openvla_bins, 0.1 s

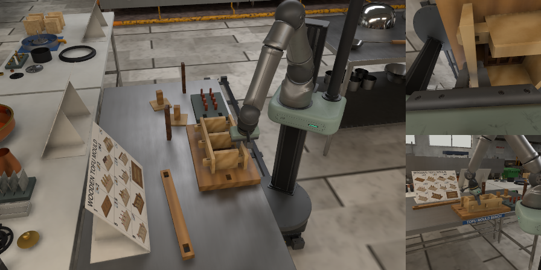R 160 44 1385, -5 54 84, -99 10 -12, 14. Base. Camera 969, -1 -79 -61

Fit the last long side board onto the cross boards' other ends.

126 128 128 128 128 128 0 128 128 128
